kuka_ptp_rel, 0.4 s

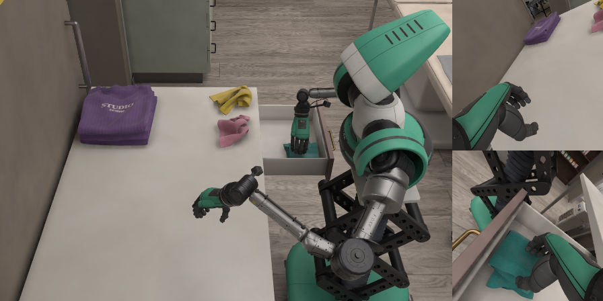R joints -44 34 31 118 72 -83 -98, 180 -388 716, -1 -18 -98, 4 98 -19, 56, tips 15 11 125, 21 82 125, 4 82 125, -13 83 122, -28 85 109. L joints 53 59 -37 107 72 -69 1, 536 231 975, 2 -2 -100, -83 56 -3, 44, tips 15 -18 124, 21 -76 125, 4 -76 125, -12 -77 122, -28 -78 109. Torso joints 254. Base. Camera 498 1239 2139, 0 -74 -67, -100 -1 1

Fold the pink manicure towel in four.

R: PTP_REL {A1 -0.12, A2 0.10, A3 0.47, A4 -0.30, A5 0.36, A6 -0.18, A7 -0.40}
R: GRIP(56.4)
L: GRIP(43.9)
